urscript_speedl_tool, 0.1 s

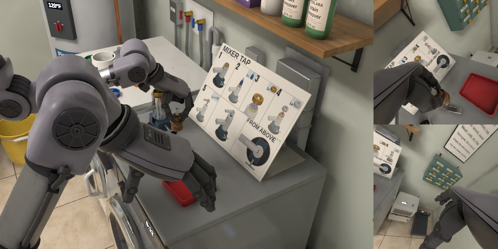R -33 419 403, 0 100 0, 99 0 15, 96, tips 15 -12 123, 26 105 124, 5 106 125, -16 106 122, -40 102 103. L -32 626 905, 0 100 1, -98 0 -20, 16, tips 14 -30 124, 22 -60 126, 5 -61 125, -12 -42 56, -28 -40 51. Base. Camera 822, 0 59 81, 100 1 0

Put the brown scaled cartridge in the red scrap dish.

speedl(in_tool([0.000, 0.000, 0.000, 0.00, 0.00, 0.00]), a=5) # right
rq_move(0) # right
set_thumb([0.000, 0.000, 0.000]) # right
set_index([0.000, 0.000, 0.000]) # right
set_middle([0.000, 0.000, 0.000]) # right
set_ring([0.000, 0.000, 0.000]) # right
set_little([0.000, 0.000, 0.000]) # right
speedl(in_tool([0.195, -0.033, 0.149, 0.00, 0.00, 0.38]), a=5) # left
rq_move(252) # left
set_thumb([0.000, 0.000, 0.000]) # left
set_index([0.000, 0.000, 0.000]) # left
set_middle([0.000, 0.000, 0.000]) # left
set_ring([0.000, 0.000, 0.000]) # left
set_little([0.000, 0.000, 0.000]) # left
set_base([0.000, 0.000, 0.00])
